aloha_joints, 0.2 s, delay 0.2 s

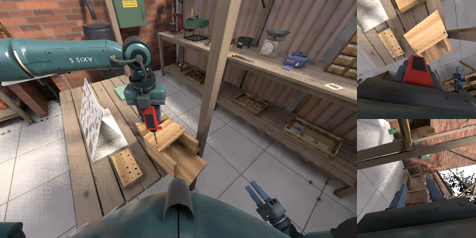R joints 27 57 -117 77 -98 -84 73, 315 -326 15, 91 41 0, -1 2 100, 51. L joints 105 31 -99 103 -77 86 -109, 433 94 327, 0 -1 -100, 1 -100 1, 42. Torso joints 482. Base. Head 0 44. Camera 110 0 634, 72 0 -69, 0 -100 0
[1.840, 0.546, -1.720, 1.798, -1.342, 1.501, -1.907, 0.38, 0.472, 0.990, -2.051, 1.341, -1.718, -1.467, 1.279, 0.46, 0.482, 0.000, 0.000, 0.000, 0.000, 0.768]

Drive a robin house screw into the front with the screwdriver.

[1.814, 0.543, -1.737, 1.797, -1.363, 1.483, -1.913, 0.29, 0.476, 0.992, -2.051, 1.345, -1.717, -1.461, 1.279, 0.46, 0.481, 0.000, 0.000, 0.000, 0.000, 0.768]
